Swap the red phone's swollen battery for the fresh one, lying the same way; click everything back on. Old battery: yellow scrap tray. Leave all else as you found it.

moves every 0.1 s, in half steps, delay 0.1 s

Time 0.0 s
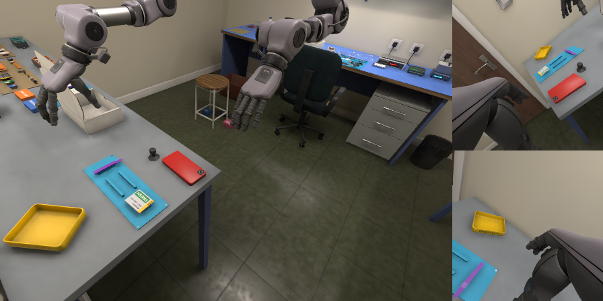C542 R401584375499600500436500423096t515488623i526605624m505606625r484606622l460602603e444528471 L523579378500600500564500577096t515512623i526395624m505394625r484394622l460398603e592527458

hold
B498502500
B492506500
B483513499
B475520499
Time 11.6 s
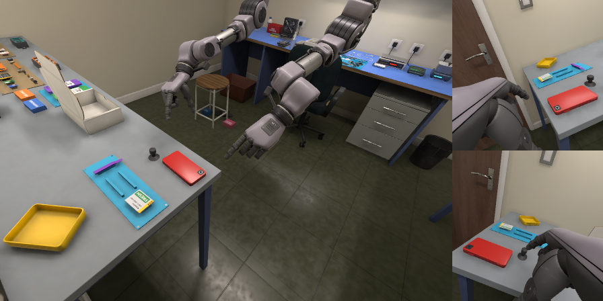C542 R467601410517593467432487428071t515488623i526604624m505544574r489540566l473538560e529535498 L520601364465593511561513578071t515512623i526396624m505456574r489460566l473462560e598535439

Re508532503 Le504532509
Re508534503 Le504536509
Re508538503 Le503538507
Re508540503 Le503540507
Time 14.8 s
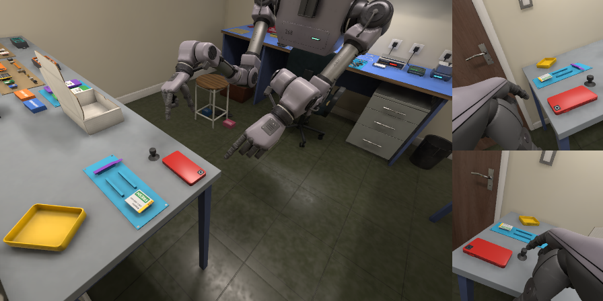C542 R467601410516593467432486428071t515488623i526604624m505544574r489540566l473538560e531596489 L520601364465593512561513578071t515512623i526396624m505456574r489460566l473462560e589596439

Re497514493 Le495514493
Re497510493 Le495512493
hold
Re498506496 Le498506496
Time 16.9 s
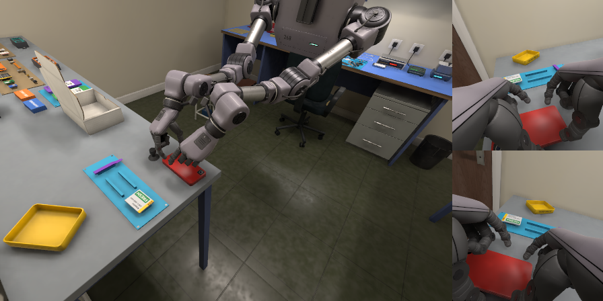C542 R464619379526594478426505433031t515514624i523576625m505544574r489540566l473538560e520577469 L475617371465589530559495581054t515501625i525406625m505456574r489460566l473462560e566574431

Ri501511501m500500501r500500501l500500501
hold
hold
R500510500 L501516497
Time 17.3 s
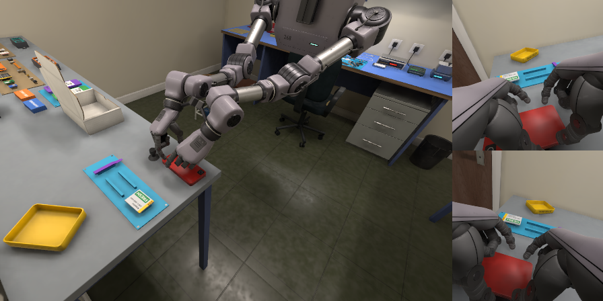C542 R464619379525594477425504433035t515512624i524580625m505544574r489541566l473538559e520577470 L473620371466589530558495581055t515501625i525406625m505456574r489460566l473462560e565571430

R502520499 L501530497
R502522499 L502532499
R500516500 L500522500
L500514500
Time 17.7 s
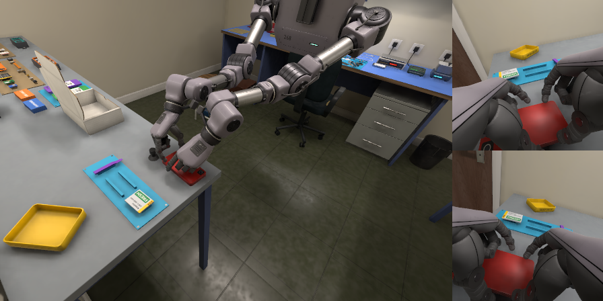C542 R464622379526594477425504433035t515512624i524581625m505544574r489540566l473538560e520578470 L473625371466589530558495581055t515501625i525406625m505456574r489460566l473462560e565571429

hold
hold
Ri500502501
R501506502i500503501
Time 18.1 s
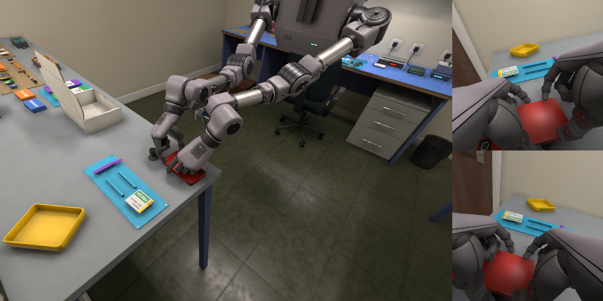C542 R464623379525594477426503433034t515512624i523579626m505544574r489540566l473538560e520578470 L473626371466589530558495581055t515501625i525406625m505456574r489460566l473462560e565571429

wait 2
Ri501504500 L498500501500502500500
hold
Ri501505500
hold
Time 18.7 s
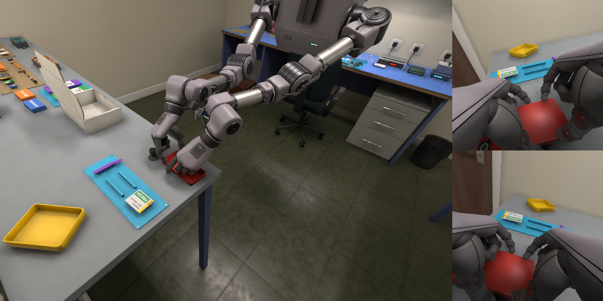C542 R464623379525594477425503433035t515512624i523580626m505544574r489540566l473538560e520578470 L473626371466589530559495581055t515501625i525406625m505456574r489460566l473462560e565570428

hold
Rt500504500i500497500 Lt500498500i500504500
Rt500505500i500495500 L500502500t500496500i499506500
Rt500505500 Li499506500
Rt500499500i500495500 Lt500497499i500506500
Lt500497500i500506500
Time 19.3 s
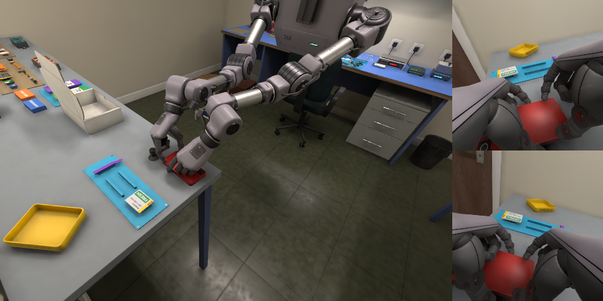C542 R464623378525594477425503433032t515514624i523578626m505544574r489540566l473538560e520578470 L473626370466589530559495581048t515497625i524412625m505456574r489460566l473462560e565570428

Lt500496500i500501500
Ri500495500 Lt500499500i500501500
Lt501483500i499516499m500500498r500500499l500500499
Ri500495500 L503502503t501467496i497533494m500500497r500500497l500500497
Ri500494500 Lt503455490i496543488m500500497
Ri500494500 Lm500500497r500500497
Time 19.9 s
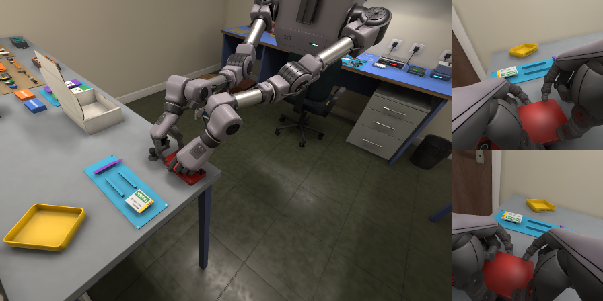C542 R463623378525594477425503433032t515513624i523576626m505544574r489540566l473538560e520578470 L473626371466589530559495581043t515494625i524416625m505456573r489460565l473462559e565570428

Ri500494499 Lt504455490i497542488m500500497r500500497l500500498
Ri499493499 Li496543487m500500497l500500498
Ri499493499 Lm500500497r500500497l500500498
R503504503 L502504499m500500497r500499497l500500498
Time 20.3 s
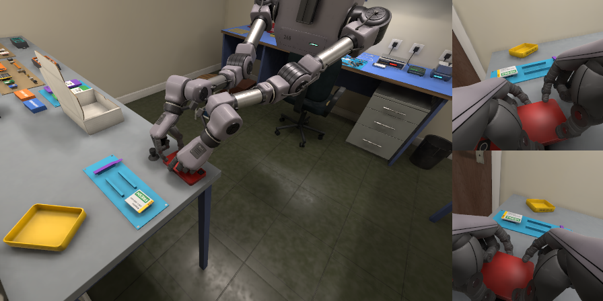C542 R463623379525594477425503434029t516513624i523572626m505544574r489540566l473538560e520578470 L473626371466589530559495581042t514493625i524416625m505456569r489460561l473462556e565570429

R503502503i500496500 L503506501
R503500501i500496500 L504508500m500500497r500499497l500499498
R502498499i500496500 L505510502
R502496499i500495500 L505512502
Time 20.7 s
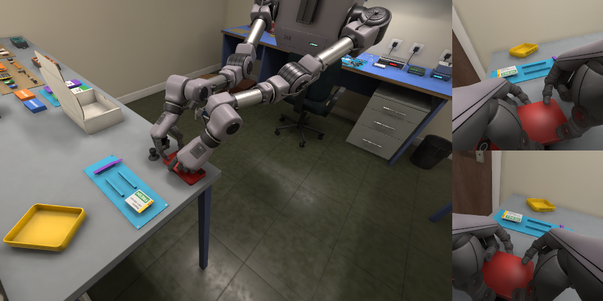C542 R463623379525594477425504434027t515514624i522568626m505544574r489540566l473538560e520578470 L473626371466589530559495581042t514493625i524416625m505456566r488459558l473462554e565570428

R502494499i500496500 L505514502m500499498r500499499l500499498
R500494500i500495500 L505518502
R500494500i500495500 L506520504
R500496500i500495500
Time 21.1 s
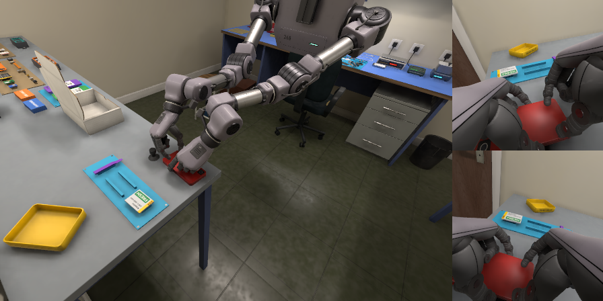C542 R463621378525594477425504433024t515514624i522562626m505544574r489540566l473538560e520577469 L473626371466589530559495581043t515493625i524416625m505455563r488458556l472461551e565570428

R502498499i500495500
Ri500495500
Ri500495500
Ri500495500
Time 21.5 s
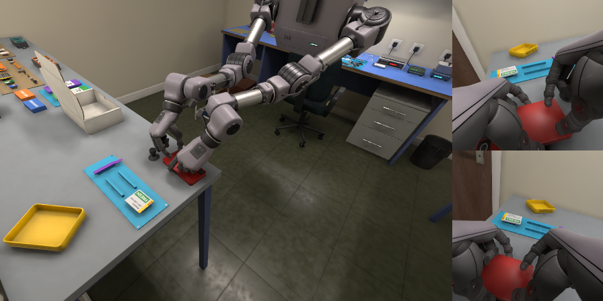C542 R463621378525594477425504433021t515514624i521556626m505544574r489540566l473538560e520577469 L473626371466589531559495581043t515493625i524416625m505455563r488458556l472461551e565570428

Rt500510499i499493497
Rt501527495i498478489m500500497r500500498l500500498
R503502503t500505500i500499500m500499500r500499500l500499500
Rt499500501m500500501
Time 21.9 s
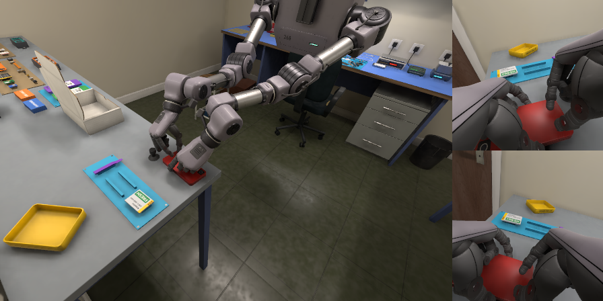C542 R463621378525594477425504433006t515523623i520545622m505544574r489540566l473538559e520577469 L473626371466589531559495581043t515493625i524416625m505455563r488458556l472461551e565570428

R503502503t500497502r500500501l500500501
Rt500504501
Rt500507500
Rt500508500
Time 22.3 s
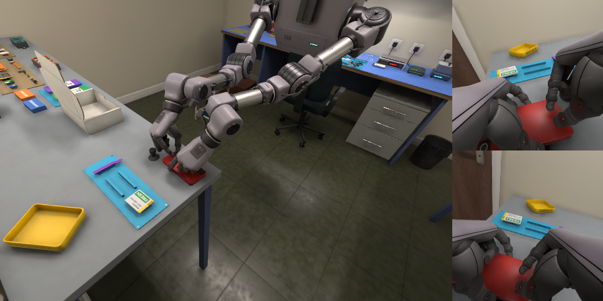C542 R463621378525594477425504433006t515526624i521550625m505544574r489540566l473537559e520577469 L473626371466589531559495581043t515493625i524416625m505455563r488458556l472461551e565570428

Rt500507500
R501498502t500506500 L507522506
R500496500t500505500 L507524506
Rt500505500
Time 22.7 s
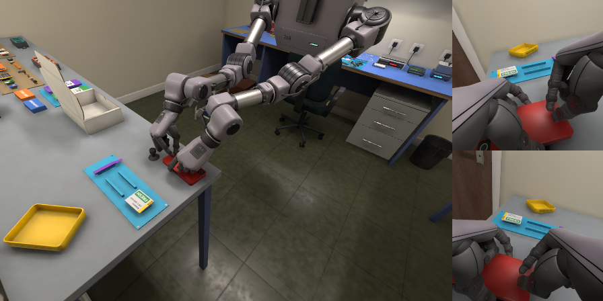C542 R463621378525594477425504433000t515534624i521550625m505544574r489540566l473538560e520577469 L473626371466589531559495581043t515493625i524416625m505455563r488458556l472461551e565570428

R503500501t500505500
Rt500505500
Rt500505499i500497499
Rt502519492i498480491m500500498r500500498l500500498 Lt503453488i496544486r500499500l500499500
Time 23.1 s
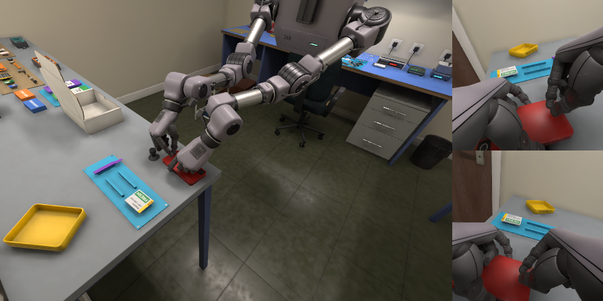C542 R463620378525594477425504433000t515539625i521551626m505544574r489540566l473538560e520577469 L473626371466589531559495581043t515494625i524416625m505455563r488458556l472461551e565570428

R503500501t504530485i498470483m500500497r500500497 L507526508t504452487i496545485
R501496502t503520491i498479489m500500497r500500497l500500497 L507530508
Rt503510496i499489495m500500497r500500497
Rt504497501i500502501m500500497r500500497l500500498
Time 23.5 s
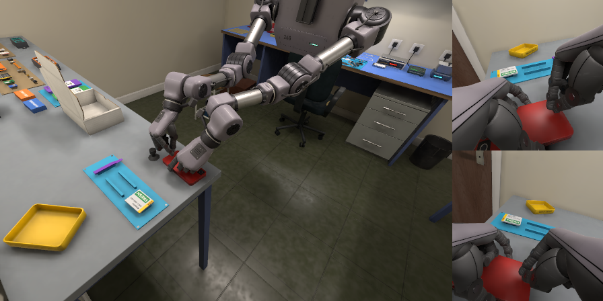C542 R463620378525594477425504433000t511546622i520544623m505544572r489540563l473538557e520576469 L473626371466589531559495581043t515494624i524417625m505455563r488457556l472460551e565570428

R503502503t504496501i500504502m500500497r500500497l500500498
Rm500500497r500500497l500500498
Rt503498501i500503501r500501499l500501499
Rt503499501m500500501r500501501l500501500
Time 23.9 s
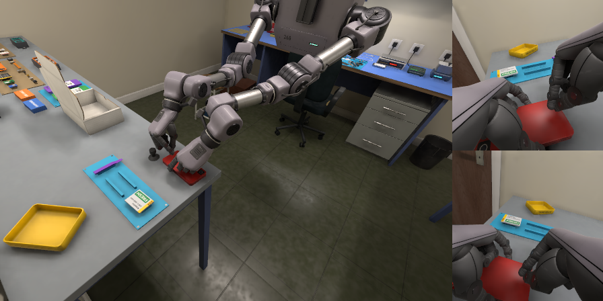C542 R463619378525594477425504433000t510544622i520545624m505544568r489540560l473538555e520576469 L473626371466589530559495581043t515494624i524417625m505455563r488457556l472460551e565570428

R503500501t503499500m500500501 L508532510
R503498501t503498500i500504501m500500502r500500502l500500501
R501496502l500500501 L511534511
Rt502499500i500503501
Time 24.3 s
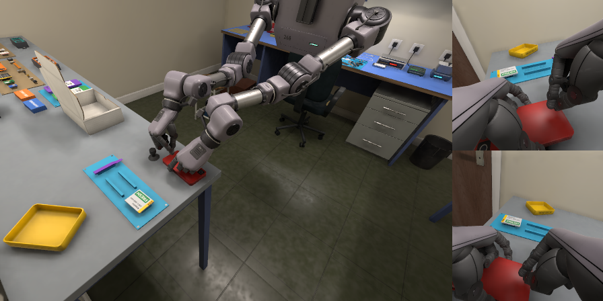C542 R463619378525594477425504433000t510543622i520545624m505544569r488541561l473538555e520576469 L473626370465589530559495581043t515495624i524417625m505455563r488457556l472460551e565570428

hold
Rm500500499
Ri500505501r500500499l500500499
Rt502499500
R504504505
hold
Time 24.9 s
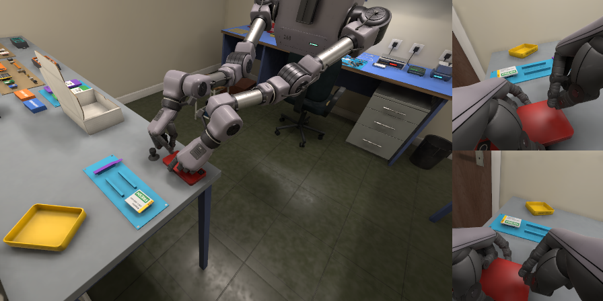C542 R463618378525594477425504433000t509543621i520544623m505544569r488541561l473538555e520576469 L473626371465589531559495580043t515494624i524417625m505455563r488457556l472460551e565571428

R506504504t502499500
R506504504
Ri501506502
Rt501499500
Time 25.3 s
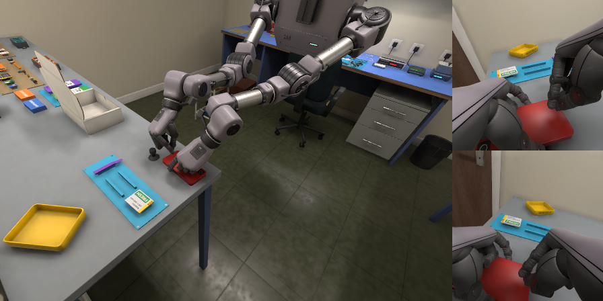C542 R463619378525594477425504433000t509542621i520544623m505544569r488541560l473538555e520576469 L473626371465589531559495580043t515494624i524417625m505455563r488457556l472460551e565571428

hold
R502498504 L509536511
R501496502 L509538511
hold
hold
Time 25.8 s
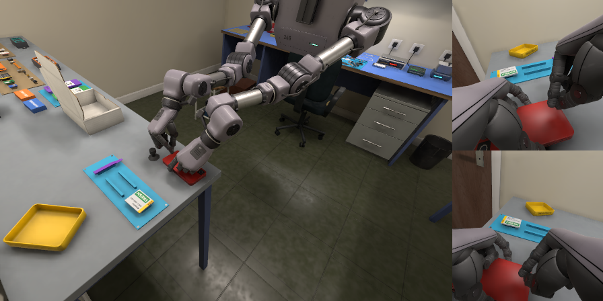C542 R463618378525594477425504433000t509542621i520544623m505544569r488541560l473538555e520576469 L473627370465589530559495580044t515495624i524417625m505455563r488457556l472460551e565570428

R504504505 L512538513
Rt501499500
hold
Ri500506502
R503500503 L512540513
R503498503 L512542513
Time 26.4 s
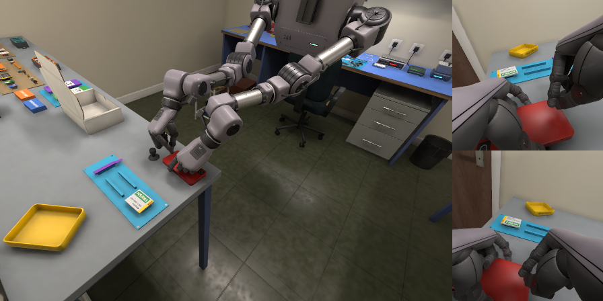C542 R463618378525594477425504433000t509542620i520544624m505544569r488541560l473538555e520576469 L473627370465589531559495580044t515495624i524417625m505455563r488457556l472460551e565571428

R503498503t501499501
hold
hold
L512538513
Rt501495501i501509503r500500501l500500501 L512534513
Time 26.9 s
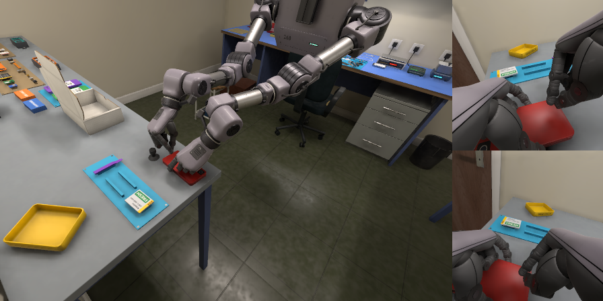C542 R463617377525594477425504433000t509541621i520546624m505544569r488541560l473538555e520576469 L473627370465589531559496580044t515495624i524418625m505455563r488457556l472460551e565570428

Rt500481502i502524505m500500503r500499503l500500503 L509532511
R504504505t501469502i503536503m500500505r500499505l500499504 L508528510
R505510507t502471501i503532500m500500505l500499504 L508524510
R506518510t503482500r500500503 L507520508
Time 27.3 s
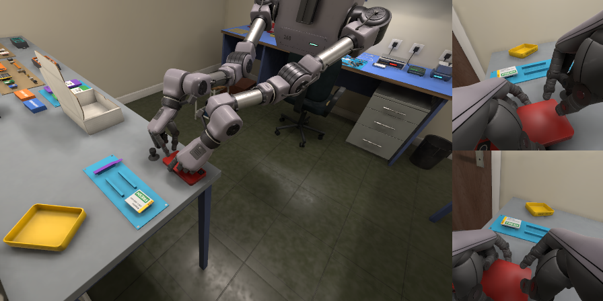C542 R463617378525594477425504433014t509525623i522566629m505544571r489540563l473538557e520576469 L473627370465589530559495580043t515495624i524417625m505455563r488457556l472460551e565570428

R509520511i501507497 L507518506
R508520510t502499500i500501498 L506514504
R507512506 L504510505
Rt501501501i500499500 L503506503
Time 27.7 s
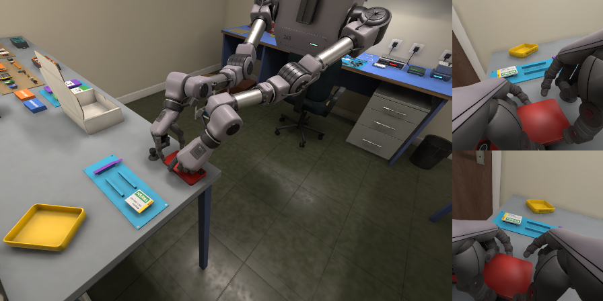C542 R464621379525594477425504433041t512508623i524585627m505544574r489540566l473537560e521578470 L473626371466589530559495581043t515494624i524417625m505455563r488457556l472460551e565570428

R503502501t501501501i500499500
hold
Rt501501500
hold
Rt501501500i500499499
hold
R499500498
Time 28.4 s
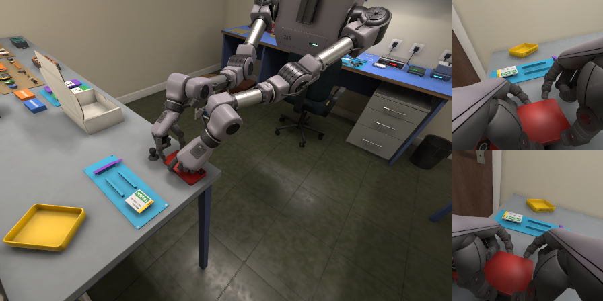C542 R464621380525594477425504433038t514510624i524583626m505544574r489540566l473537560e521579470 L473626371466589530559495581043t514493624i524416625m505455563r488457556l472460551e565570428

R498500496
hold
hold
hold
R503512501
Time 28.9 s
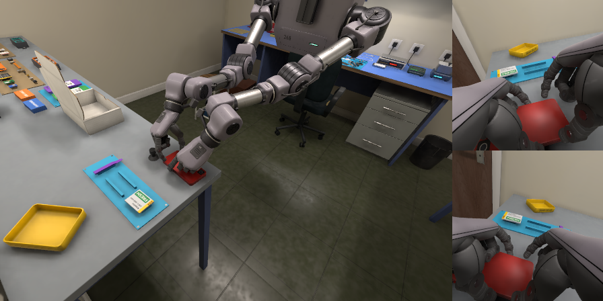C542 R464621379525594477425504433038t515510624i524582625m505544574r489540566l473537560e521578470 L473626371466589530559495581042t514493624i524416625m505455563r488457556l472460551e565570428

R503520501
hold
R501506502
hold
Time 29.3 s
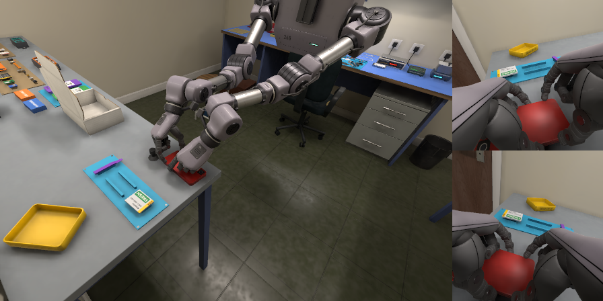C542 R464623379525594477425504433038t515510624i524582625m505544574r489540566l473537560e521578470 L473626371466589530559495581043t514493624i524416625m505455563r488457556l472460551e565570428

R503504501 Lt506452488i496546485
Rt500501500i500498500
Rt500504500i499495500
hold
Ri499495500
Rt500504500i500495500
Ri500495500
Rt500504500
Rt500504500i500501500
Rt500504500
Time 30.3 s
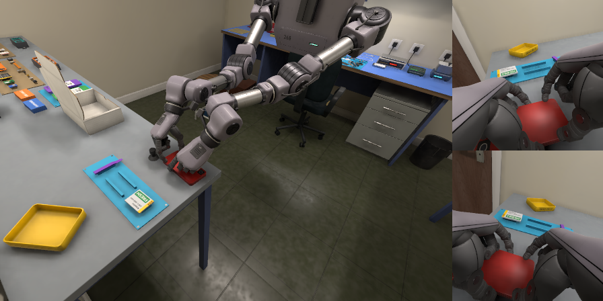C542 R464623379525594477425504434032t515514624i523580626m505544574r489540566l473537560e521578470 L473626371466589530559495581042t514493624i524416625m505455563r488457556l472460551e565570428

Rt500508499i499492499r500500499l500500499
Rt501524496i498475495m500500497r500500497l500500498
Rt503538489i497461487l500500497
Rt504542486i497458484m500500497r500500497
Rm500500497r500500497l500500498
R503506503502500499500m500500497l500500498
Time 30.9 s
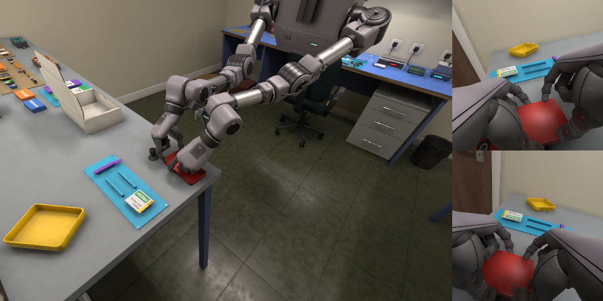C542 R464623379525594477425504434032t515515625i523579626m505544571r489540563l473537557e521578470 L473626371466589530559495581043t515493624i524416625m505455563r488457556l472460551e565570428

Rt504542486m500500497r500500497l500500498
Rm500500497r500500497l500500498
Lt506453489i496545486
R503502501m500500497r500501497l500501498 L503508501
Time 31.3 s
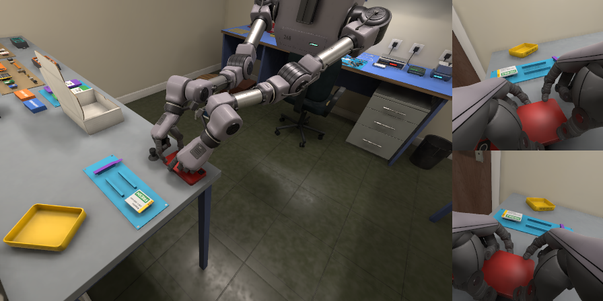C542 R464623379525594477425504434031t514515625i523579626m505544567r489540560l473537555e521578470 L473626371466589530559495581043t515493624i524416625m505455563r488457556l472460551e565570428

R501500502 L503510503t506454489i496544487
R501498502 L503512503
R500494500m500501498r500501499l500501498 L503514503t506455490i496543488
R500492500 L504514505
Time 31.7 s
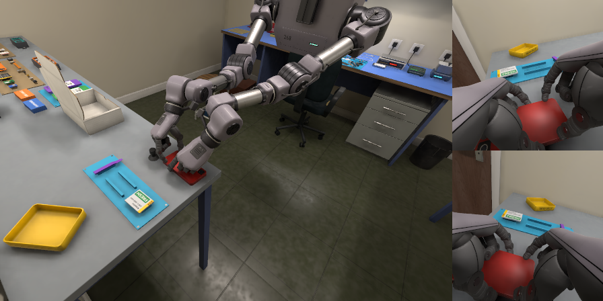C542 R464623379525594477425505434031t514515625i523579626m505544565r488541557l473538553e521578470 L473626371466589530559495581043t515494624i524416625m505455563r488457556l472460551e565570428

R500490500 L504516505
R498490501 L504518505
R497488499 L504520505
L505520507
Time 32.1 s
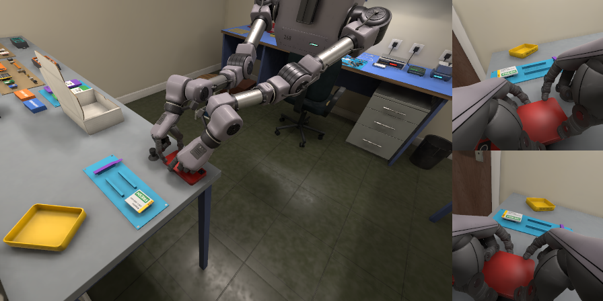C542 R464623379525594478425505434031t513516625i523579626m505545563r488542556l472539551e521578470 L473627371466589530559496581043t516494624i524416625m505455563r488457556l472460551e565571428

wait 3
L505520507
hold
R502500504
Lt503455490i496542488
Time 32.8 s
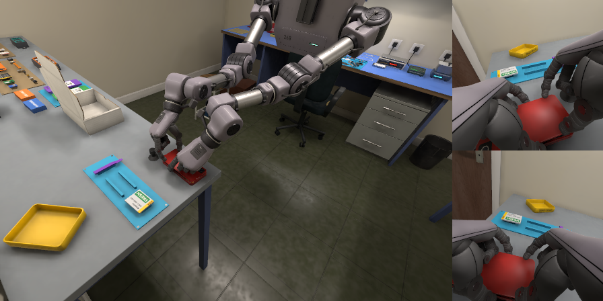C542 R463621378526594478425505434031t511516624i523579626m505545563r488542556l472539551e520577469 L473627370465589530559496581043t516494624i524417625m505455563r488457556l472460551e565571428

hold
hold
L504510505t501476498i498522497
L502502504t501500500i500500501
R503500501 L501502502t500501500i500499500
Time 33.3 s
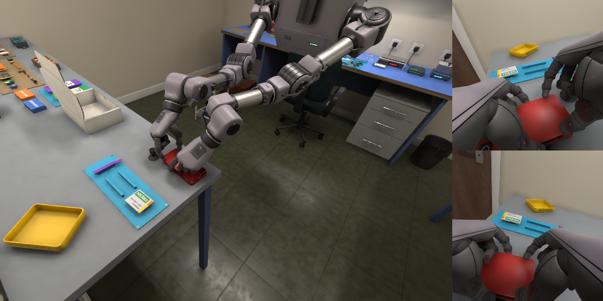C542 R463621379526594478425505434031t511516624i523579626m505545563r488542556l472539551e520577469 L473626371466589530559495581044t516494624i524416625m505455563r488457556l472460551e565571429

R499496503 L500498500
R486484512 L501478497t501499500i500499500
R468472528 L506456493499498498500t501500500i500499500
R450466546 L514452481494496496500t501504500i501496500m500500501
